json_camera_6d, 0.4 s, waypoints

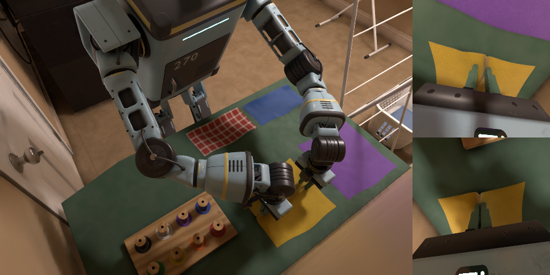R 182 227 835, 0 59 81, -56 -67 49, 2. L 335 155 912, -1 59 81, 54 68 -49, 17. Base. Camera 1645, 0 -58 -81
{"right": {"position": [0.182, 0.227, 0.835], "rotation": [-0.828, 0.455, -0.327, -0.560, -0.671, 0.486], "gripper": 0.002}, "left": {"position": [0.335, 0.155, 0.912], "rotation": [0.839, -0.437, 0.323, 0.543, 0.681, -0.491], "gripper": 0.017}, "base": [0.000, 0.000, 0.000]}

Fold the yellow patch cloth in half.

{"right": {"position": [0.183, 0.228, 0.835], "rotation": [-0.829, 0.455, -0.327, -0.560, -0.672, 0.485], "gripper": 0.001}, "left": {"position": [0.336, 0.159, 0.917], "rotation": [0.839, -0.438, 0.322, 0.544, 0.681, -0.491], "gripper": 0.010}, "base": [0.000, 0.000, 0.000]}
